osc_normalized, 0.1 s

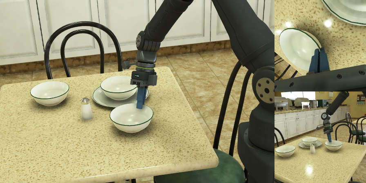R 336 -399 785, 22 31 -93, -55 -75 -38, 2. Camera 543 998 1565, -13 -88 -46, -98 17 -5

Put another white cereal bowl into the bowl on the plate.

[-0.006, -0.078, 0.079, -0.001, 0.002, -0.041, 1.00]
